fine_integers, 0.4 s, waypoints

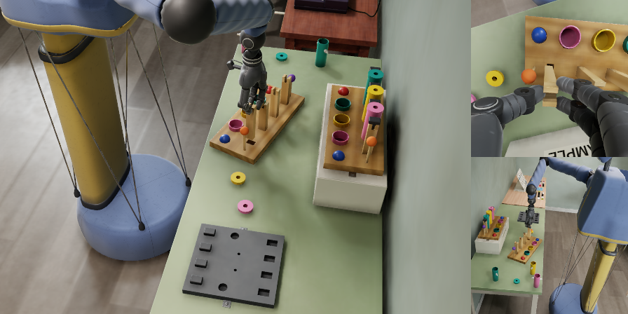R 596 -159 190, 1 1 -100, 23 97 1, 13, tips 0 -17 176, 15 18 178, -15 18 178. Base. Camera 946 -1529 1353, -20 68 -70, 96 29 1
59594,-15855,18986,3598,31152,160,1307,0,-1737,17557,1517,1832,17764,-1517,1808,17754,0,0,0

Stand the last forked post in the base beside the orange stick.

59700,-15805,18666,3649,31099,266,0,0,-505,17047,1517,811,17409,-1517,917,17397,0,-2,-1
